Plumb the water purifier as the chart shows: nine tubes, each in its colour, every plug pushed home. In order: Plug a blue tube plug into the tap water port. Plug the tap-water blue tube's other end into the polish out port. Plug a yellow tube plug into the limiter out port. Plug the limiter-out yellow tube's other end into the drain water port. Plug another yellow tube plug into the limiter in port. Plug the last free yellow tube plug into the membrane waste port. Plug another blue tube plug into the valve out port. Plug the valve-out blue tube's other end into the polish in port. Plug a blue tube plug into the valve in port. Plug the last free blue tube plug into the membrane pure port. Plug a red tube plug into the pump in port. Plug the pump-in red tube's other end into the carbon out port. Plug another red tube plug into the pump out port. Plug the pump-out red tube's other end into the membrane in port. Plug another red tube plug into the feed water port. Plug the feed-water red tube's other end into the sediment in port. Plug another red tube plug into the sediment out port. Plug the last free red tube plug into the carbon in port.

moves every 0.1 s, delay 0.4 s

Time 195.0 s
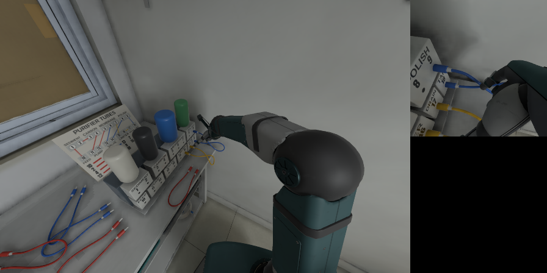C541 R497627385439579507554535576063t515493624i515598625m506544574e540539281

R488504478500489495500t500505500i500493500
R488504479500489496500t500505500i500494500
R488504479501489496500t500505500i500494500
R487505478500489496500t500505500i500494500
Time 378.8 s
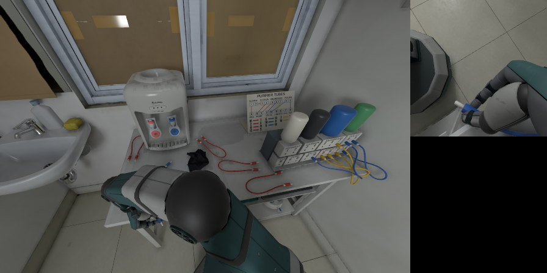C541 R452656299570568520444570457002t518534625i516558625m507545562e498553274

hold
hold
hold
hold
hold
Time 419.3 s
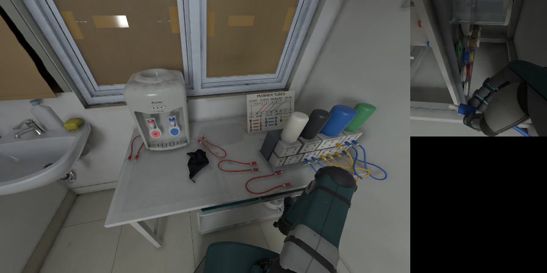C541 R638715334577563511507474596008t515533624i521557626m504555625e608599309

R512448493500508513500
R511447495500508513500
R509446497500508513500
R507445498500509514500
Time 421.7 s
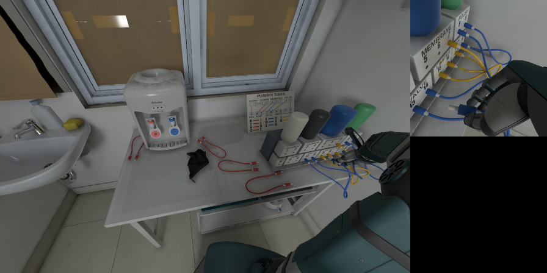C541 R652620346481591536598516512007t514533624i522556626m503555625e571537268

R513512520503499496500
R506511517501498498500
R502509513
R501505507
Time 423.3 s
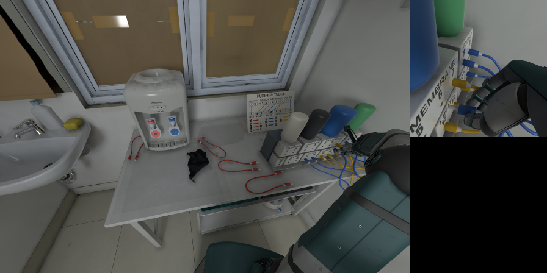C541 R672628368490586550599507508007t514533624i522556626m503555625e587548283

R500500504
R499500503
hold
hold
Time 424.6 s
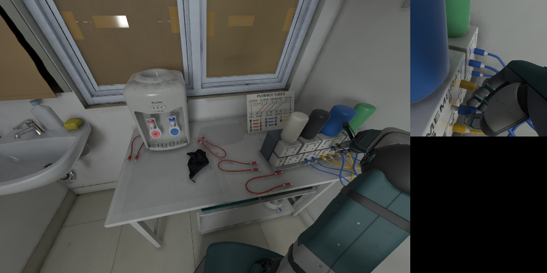C541 R671628371487586550599511507007t514533624i522556626m503555625e588550285

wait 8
R499500501500499500500
R498500502t503524491i498484493m501491496
R497500505500499500500t504526490i497482492
R496500508500498500500t504527490
R496500509
R498500508i502481492m501491496
R498500509500499500500i503480492
R498501509
R497501508
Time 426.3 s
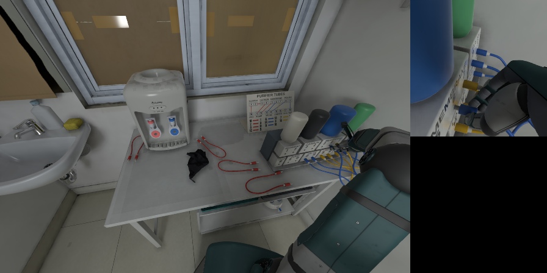C541 R670628373487586550599511508007t514534624i518557626m503554625e588550286

hold
hold
R500501501
R502501497
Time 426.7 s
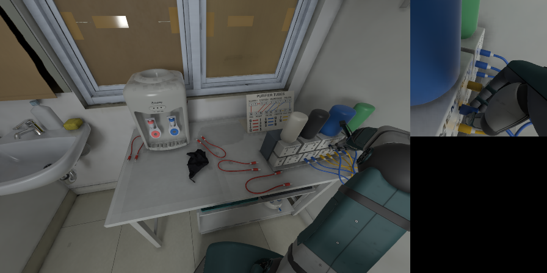C541 R670627375486586549599511509007t513534624i516557626m503555626e588551287

R501501497500501500500
hold
hold
R501501499t504524490i503481492m501492495
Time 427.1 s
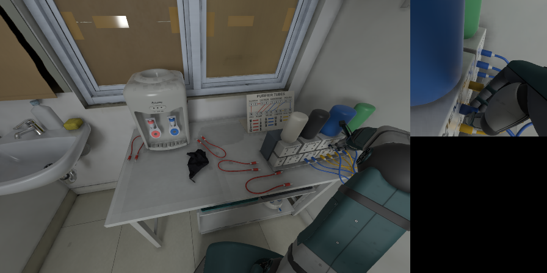C541 R670628375486586550599511509007t513534624i517557626m503555626e588551286

R501499498t503512496i503491496m501500498
R502493497t501497499i503505499m501510500
R502486495500501500500t501492500i501511499m501511500
R501475488t500491501i502511500m501512500
R499470482500502500500t500493501i501507501m500506500
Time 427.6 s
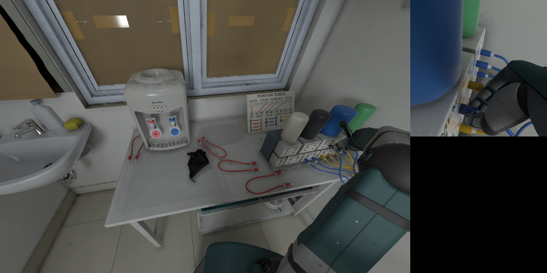C541 R670628374486586550599511509007t514534624i519557626m503555626e588550286

R498466474500503500500t500498500
R497466469500504500500
R497471471500504500500
R498478478
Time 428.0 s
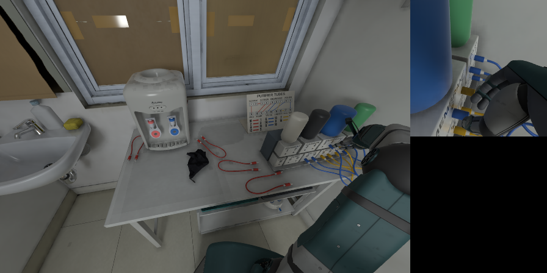C541 R670620370487586550599511507026t515527625i521568625m504567625e586548284

R500488487499501500500
hold
hold
hold
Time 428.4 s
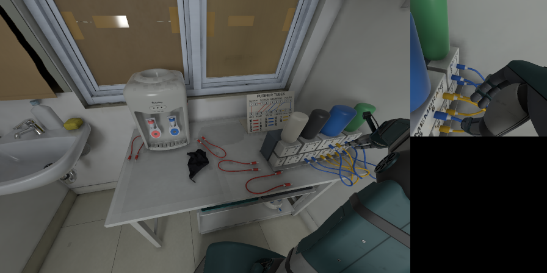C541 R669607359490585551599510502027t515526624i521568626m504568626e579541275

hold
Rt500496501i500505501m500496498
Rt500484502i498517502m501483486
Rt500472501i496528500m501476468
Rt500469498i494529497m502482458
Rt500477497i496520496m501493466
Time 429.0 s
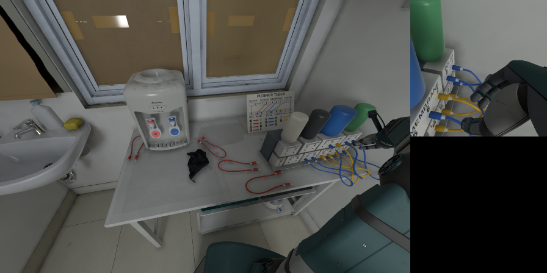C541 R669605356490586550599510501027t515526624i521568626m504568626e578540273

Rt500487497m501498484
Rm500500494
Rm500500497
R499500500t500510501i499495501m500501498
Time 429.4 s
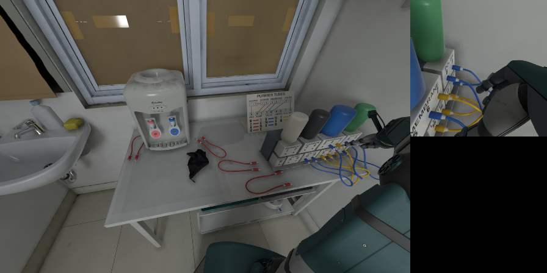C541 R669605356490586550599510501055t515500626i517596627m505544593e578540273

R495503497499498499500t500517502i499489502
R490507495497494497500t500515501i500487501
R484510492494490494500t500512500i500487500
R479513490493488493500t500511500i500490500
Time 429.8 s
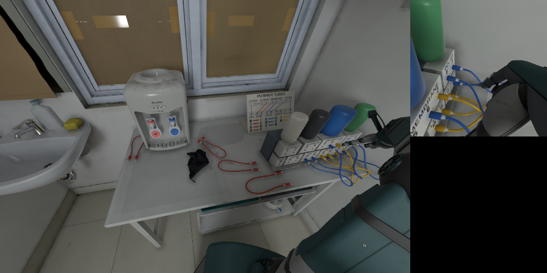C541 R669605356490586550599510501071t515488623i515605624m506543576e578540273

R477514489492487493500t500513500i500489500
R478515489492487493500t500512500i500488500
R478515489492487493500t500510500i500489500
R477514489492487493500t500508500i500488500
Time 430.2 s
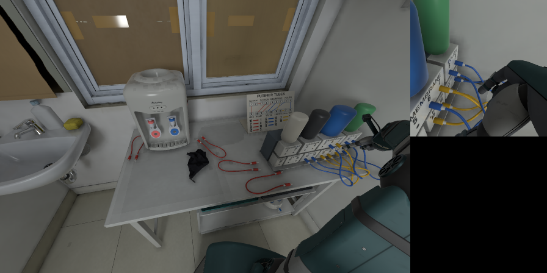C541 R665608354491589546599506509047t515505625i515590625m506544574e575539271

R477514490493487493500t500500499i500496500
R477515490493487493500t501509498i501488498m500500498
R477515490492487493500t500501499i500496499m500500499
R477515489492486492500t501510498i502488497m500500498
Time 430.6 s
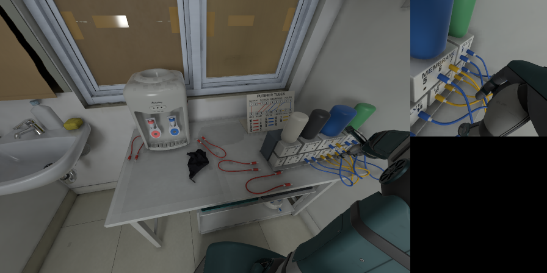C541 R656615349493594533596497528026t515519625i515576626m506544574e569536267

R477515489492486492500t500500501i500502501m500500501
R477515490493487493500t500504500i500496500m500500501
R477514490493487493500t499497501i498505501
R477515489493486492500i499503501m500500501
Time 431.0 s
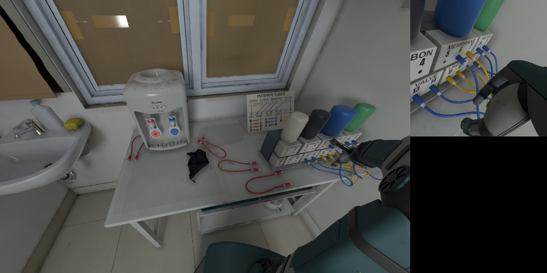C541 R646621344498598522588491547013t515526623i516565625m506544573e564534263

R477515489493486492500
R477514490493487493500
R481512492494489494500i500501500
R486509494495492496500
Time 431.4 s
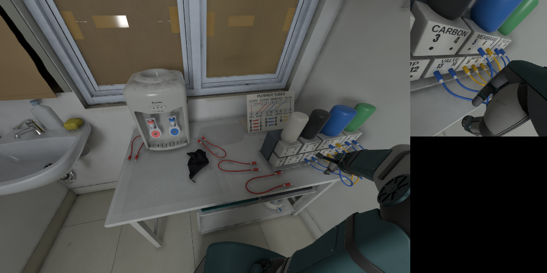C541 R637628338507599511575487565010t515529624i516563625m506543574e559533259

R493505497497495498500
R497502500
R499500501500500500500
R500500500
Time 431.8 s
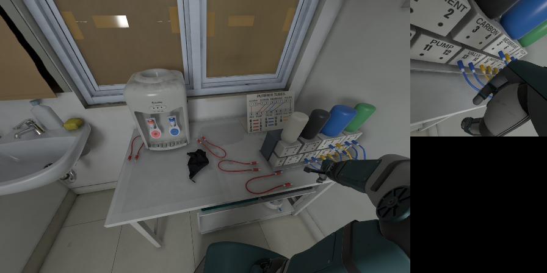C541 R628634334517598504560487579014t515526624i515567626m506543574e555533256

hold
B493500502
B482500504
B469500508
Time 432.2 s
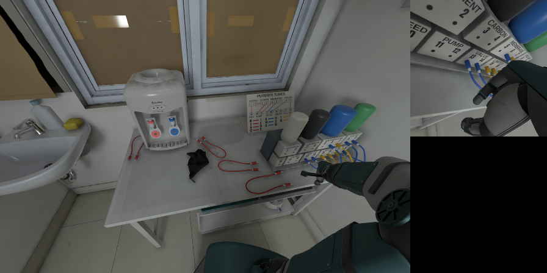C541 R626635333519598502556487582014t515526624i515567626m506543574e554533256

B457500511
B448499513
B441499515
B438499515
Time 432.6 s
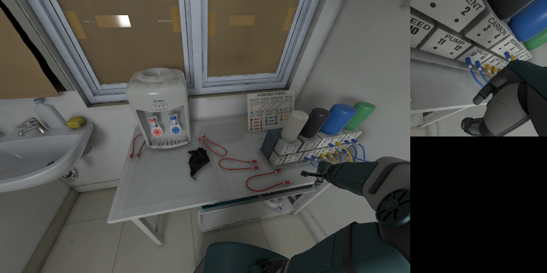C542 R626635333519598502556487582014t515526624i515568626m506543574e555533257

B436499515
B437499514
B442499513
B450499512
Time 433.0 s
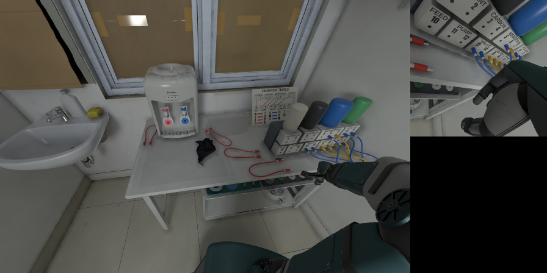C542 R626635333519598502556487582014t515526624i515568626m506543574e555532259

B459500509
B470500505
B483500504
B497500505
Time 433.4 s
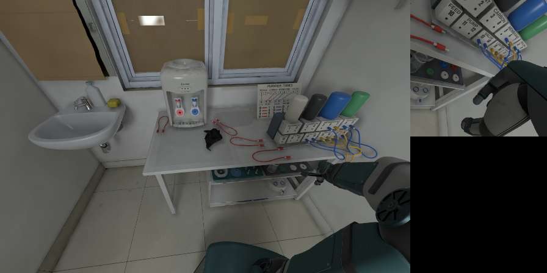C541 R626635333519598502556487582014t515526624i515568626m506543574e555533259

B511500512
B525500526
R500500502 B537501541
B548502553
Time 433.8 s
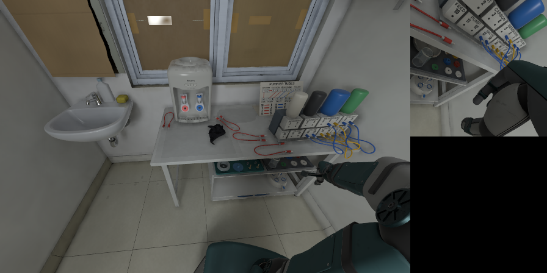C541 R626635333519598502556487582014t515526624i515568626m506543574e555533256

R499501501500500500500 B556503562
B561503567
B563504569
B563504569
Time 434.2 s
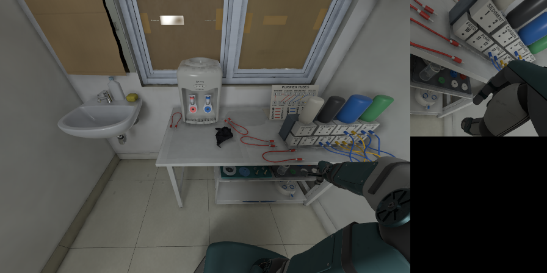C541 R626635333519598502556487582014t515526624i515568626m506543574e554533253

B558503564
B551503556
R500499499 B542502547
B531501533
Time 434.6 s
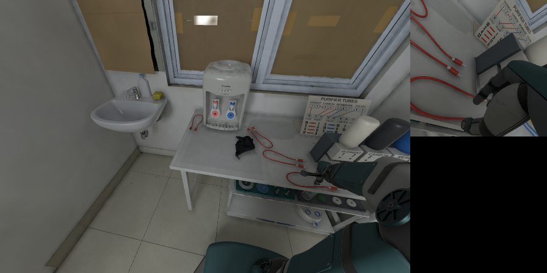C541 R626635333519598502556487582014t515526624i515568626m506543574e554533252

R500499499 B517501517
R500499498 B505500503
B500500488
B499500474
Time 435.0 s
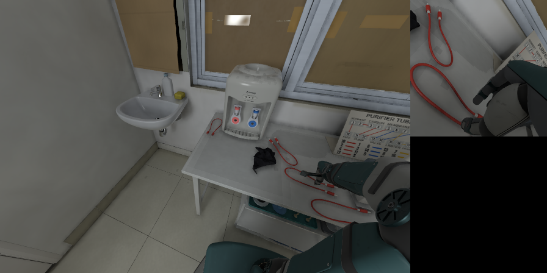C542 R626635333519598502556487582014t515526624i515568626m506543574e554532254

R501500500 B500500460
B500500448
B500500438
R500500500500500500500 B500500431
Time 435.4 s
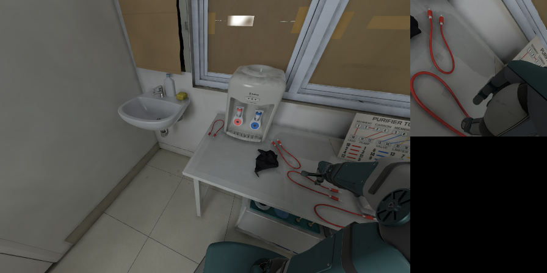C541 R626635333519598502556487582014t515526624i515568626m506543574e554533256

B500500427
B500500425
B500500427
B500500431
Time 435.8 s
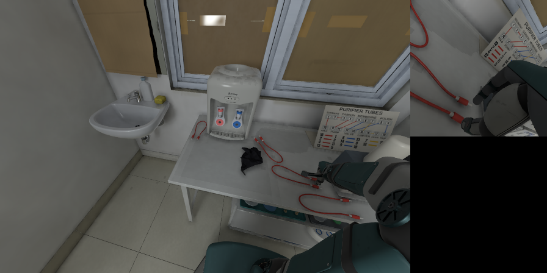C541 R626635333519598502556487582014t515526624i515568626m506543574e554532256

B500500438
B500500448
B500500460
R500500500 B500500473
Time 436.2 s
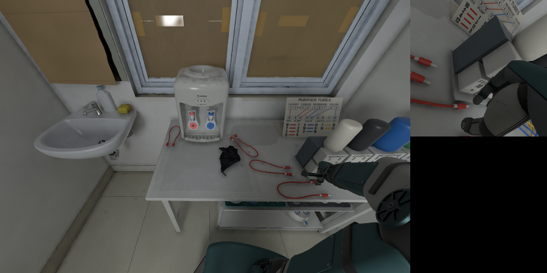C541 R626635333519598502556487582014t515526624i515568626m506543574e554533256

B500500487
R499500501
hold
R500500500
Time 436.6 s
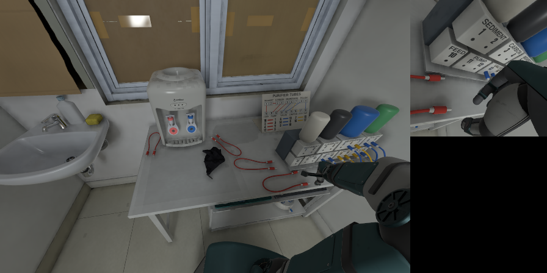C541 R626635333519598502556487582014t515526624i515568626m506543574e554533256

hold
hold
R499503503497495497500
R497506507495489494500
